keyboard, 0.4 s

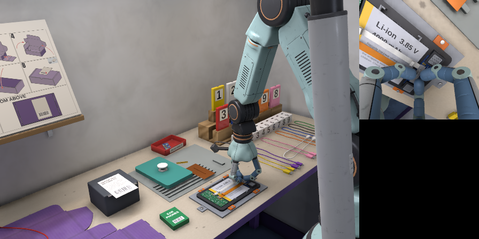R 177 607 951, 0 100 0, 66 0 75, 9, tips 0 -14 132, 10 5 130, -11 6 132. Base. Camera 1426, -2 37 93, 100 5 0

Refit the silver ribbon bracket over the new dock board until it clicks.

> d1 f10 q1 x2 thumb 0 0 1 middle 2 1 -1
